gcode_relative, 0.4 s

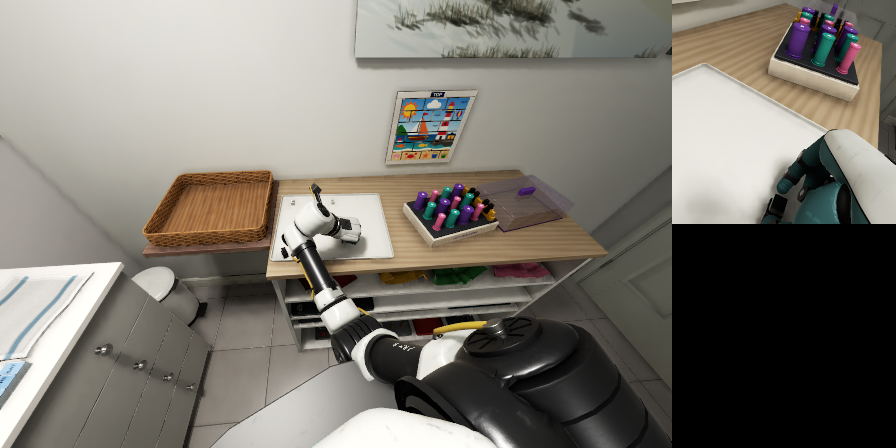R 510 -319 41, 33 -10 -94, -29 -96 0, 12, tips 15 28 124, 15 66 125, 7 44 75, -10 40 66, -22 39 59. Base. Head -29 46. Camera 68 -41 641, 60 -33 -73, -48 -88 0

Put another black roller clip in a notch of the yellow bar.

G91 G1 X0.4 Y0.5 Z0.1 A0.0 B0.0 C0.0 S2.2
M100 (thumb) -0.2 6.4 0.0
M100 (index) 1.3 -8.4 0.2
